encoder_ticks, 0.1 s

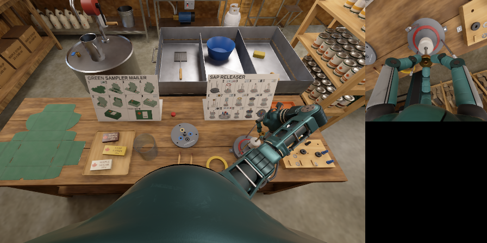R joints 53 45 64 41 -103 104, 452 -377 215, 0 1 -100, -82 -58 0, 22, tips 0 -20 152, 17 10 152, -16 9 152. Torso joints 779. Base. Head 1 57. Camera 100 2 860, 54 1 -84, 3 -100 0
2651,2558,2774,2518,871,3228,22,0,-20,152,17,10,152,-16,9,152,779,0,0,2048,2065,2700

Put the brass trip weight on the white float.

2651,2558,2771,2518,873,3226,8,0,-5,144,1,-3,142,0,-5,141,779,0,0,2048,2065,2700
